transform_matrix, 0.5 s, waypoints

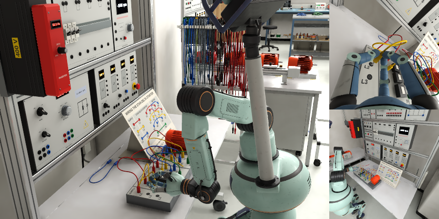R 331 257 118, 97 -20 -14, -18 -97 14, 5, tips 0 -20 146, 5 1 147, -5 2 147. Base. Camera -141 1335 881, 33 -87 -36, -94 -34 -3
matrix: 0.164 -0.179 0.970 0.331 0.108 -0.974 -0.198 0.257 0.980 0.137 -0.141 0.118; gripper: 0.005; thumb: 0.000 -0.020 0.146; index: 0.005 0.001 0.147; middle: -0.005 0.002 0.147
base: 0.000 0.000 0.000

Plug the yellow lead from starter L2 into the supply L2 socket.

matrix: 0.164 -0.173 0.971 0.345 0.116 -0.974 -0.194 0.253 0.980 0.145 -0.139 0.104; gripper: 0.013; thumb: 0.000 -0.007 0.140; index: -0.015 -0.009 0.133; middle: 0.014 -0.009 0.133
